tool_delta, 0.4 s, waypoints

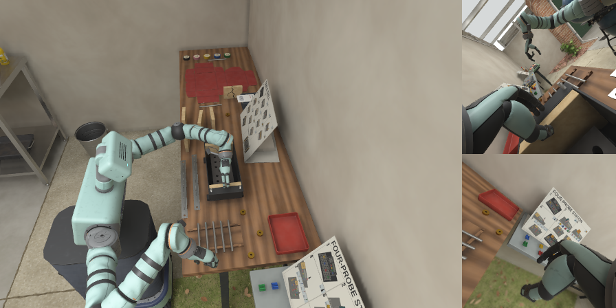R -86 976 423, 0 100 0, 98 0 -22, 31, tips 13 9 104, 13 69 105, 5 37 62. L -29 1042 826, 4 95 -32, -12 32 94, 28, tips 13 -19 105, 18 -59 105, 4 -60 105. Base. Camera 2026, 0 72 70, 100 0 0

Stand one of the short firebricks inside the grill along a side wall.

R500500500500500500501t500500500i500500500m500500499 L500493473481500500501t500500500i500499500m500500500 B500500500
